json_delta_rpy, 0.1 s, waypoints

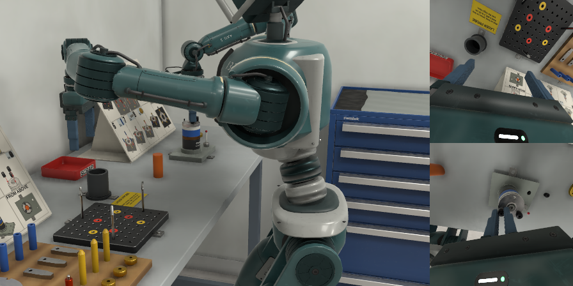R 279 -432 136, 0 0 -100, 24 -97 0, 13. L 483 21 188, 0 0 -100, 0 100 0, 110. Base. Camera 28 1324 570, 10 -95 -28, -99 -10 1

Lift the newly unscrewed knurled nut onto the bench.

{"right": {"position": {"x": 0.5, "y": 0.4, "z": -0.2}, "rotation": {"roll": 0.0, "pitch": 0.0, "yaw": 28.0}, "grip": 0.00}, "base": {"forward": 0.8, "left": 0.5, "turn_left": 0.0}}
